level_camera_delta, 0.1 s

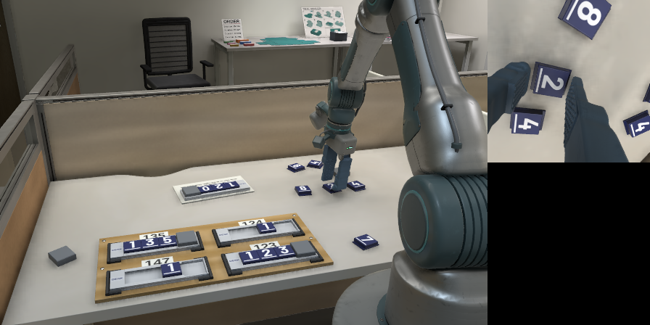R 232 502 1120, -7 99 15, -39 -17 91, 44. Base. Camera 532, 0 38 93, 100 0 0

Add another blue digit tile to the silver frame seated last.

R500511500500500500500 B500500500
